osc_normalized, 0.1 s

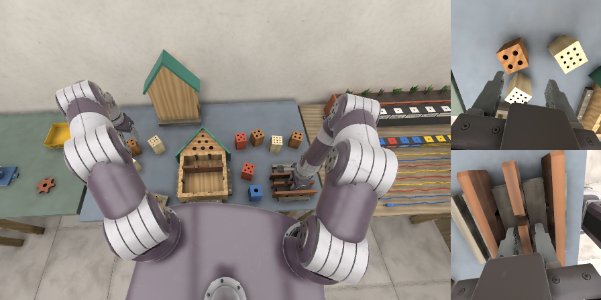R 362 -260 873, 0 0 -100, -99 -16 0, 29. L 462 492 977, 0 0 -100, -1 -100 0, 65. Base. Camera 9 8 1753, 49 5 -87, 11 -99 0

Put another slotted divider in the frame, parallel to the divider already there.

[0.000, 0.000, 0.000, 0.000, 0.000, 0.000, 0.38, 0.000, 0.000, 0.000, 0.000, 0.000, 0.000, -0.38, 0.000, 0.000, 0.000]
